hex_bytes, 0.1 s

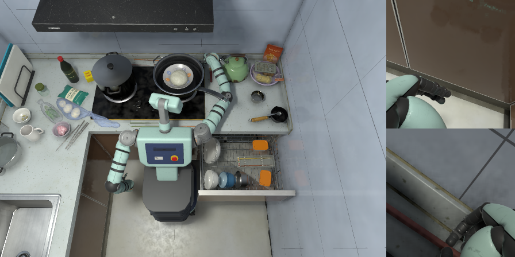R 86 1579 1298, -24 97 6, 0 -6 100, 0, tips 15 31 90, 15 46 92, 5 37 55. L -555 2041 519, -8 61 79, 70 -53 48, 81, tips 13 10 103, 18 -89 104, 3 -89 105. Base. Camera 2390, 0 91 42, 100 0 0

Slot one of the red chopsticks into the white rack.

8138037AC800800800FFF800800800800800800800800800800800800800800800000800800800800800800800800800800800800
